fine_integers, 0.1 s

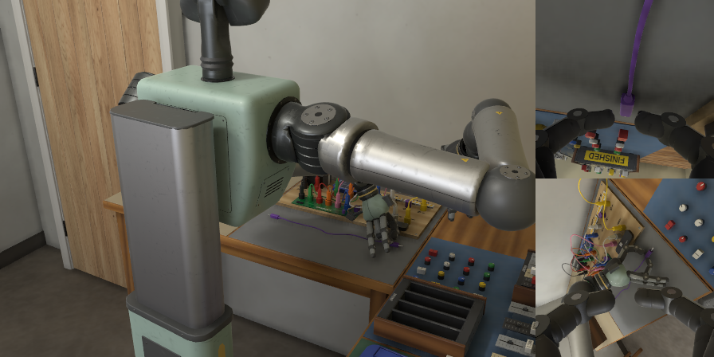R 477 -349 283, 55 44 -71, -48 -52 -70, 16, tips 0 -18 129, 23 102 130, 0 16 131, -23 102 129. L 565 -186 10, -1 -56 -83, 99 11 -8, 16, tips 0 18 129, 23 -103 129, 0 -16 131, -23 -102 129. Base. Camera -797 -755 849, 73 55 -40, 59 -81 -3
47744,-34914,28307,-22238,9238,-4798,1608,0,-1762,12896,2303,10174,13003,0,1616,13080,-2303,10237,12899,56506,-18599,1005,17669,20315,-6228,1641,0,1783,12870,2303,-10254,12921,0,-1628,13056,-2303,-10218,12892,0,0,0

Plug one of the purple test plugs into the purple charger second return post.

47749,-34890,28315,-22234,9236,-4794,1553,0,-1770,12885,2303,10274,12942,0,1658,13116,-2303,10243,12892,56518,-18628,411,17662,20314,-6233,1689,0,1771,12874,2303,-10262,12914,0,-1711,13085,-2303,-10223,12886,1,11,-3
